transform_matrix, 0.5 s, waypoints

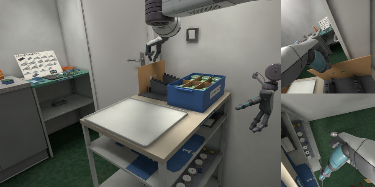R 302 -120 789, 39 72 -58, -41 -42 -81, 119, tips 21 -14 152, 30 130 154, 6 130 155. L 927 -36 1048, 18 4 -98, -86 -48 -17, 0, tips 21 -45 153, 24 -71 154, 8 -54 93. Base. Camera -59 763 1237, 78 -53 -33, -58 -81 -7
right matrix: 0.825 -0.412 0.387 0.302 -0.549 -0.423 0.721 -0.120 -0.134 -0.807 -0.575 0.789; gripper: 0.119; thumb: 0.021 -0.014 0.152; index: 0.030 0.130 0.154; middle: 0.006 0.130 0.155
left matrix: 0.475 -0.862 0.176 0.927 -0.879 -0.476 0.039 -0.036 0.050 -0.173 -0.984 1.048; gripper: 0.000; thumb: 0.021 -0.045 0.153; index: 0.024 -0.071 0.154; middle: 0.008 -0.054 0.093
base: 0.000 0.000 0.000

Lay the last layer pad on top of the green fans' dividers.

left matrix: 0.471 -0.864 0.178 0.928 -0.881 -0.472 0.041 -0.037 0.049 -0.176 -0.983 1.026; thumb: 0.021 -0.044 0.153; index: 0.024 -0.072 0.154
